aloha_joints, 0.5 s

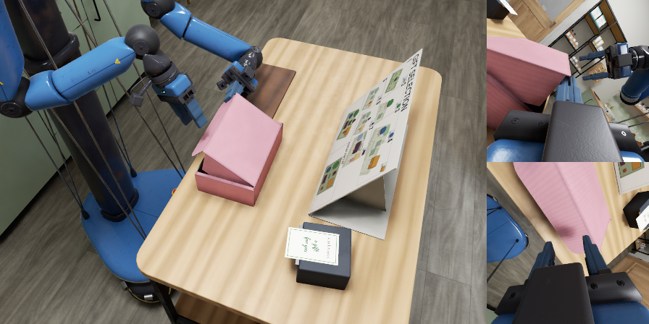R joints -34 -16 129 -15 -91 -41, 380 -80 180, 44 -1 -90, 86 -30 42, 51. L joints 12 2 63 93 -98 -73, 418 63 141, 11 -99 11, -74 -1 67, 2. Torso joints 845. Base. Camera 776 -691 880, -25 58 -77, 93 37 -2
[0.214, 0.032, 1.095, 1.625, -1.705, -1.268, 0.02, -0.597, -0.273, 2.247, -0.258, -1.592, -0.724, 0.54, 0.845, 0.000, 0.000, 0.000]

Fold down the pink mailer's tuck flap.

[0.212, 0.041, 1.079, 1.627, -1.709, -1.377, 0.03, -0.449, 0.013, 2.012, -0.073, -1.859, -1.164, 0.54, 0.845, 0.000, 0.000, 0.000]
